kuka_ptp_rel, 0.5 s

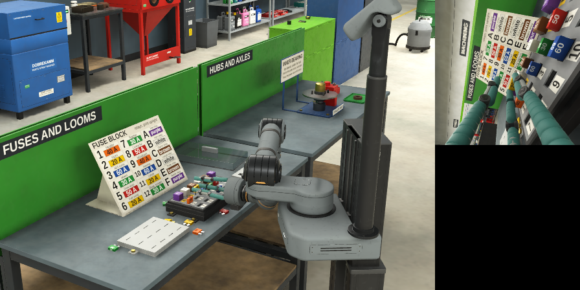R joints 15 88 75 130 70 117 -33, 413 -413 921, 85 -53 -6, -48 -72 -50, 34. Torso joints 748. Base. Camera 426 1730 1875, -4 -94 -35, -100 4 0

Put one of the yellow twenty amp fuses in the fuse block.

PTP_REL {A1 -0.27, A2 -0.08, A3 0.47, A4 -0.28, A5 0.42, A6 0.71, A7 0.04}
GRIP(0.4)
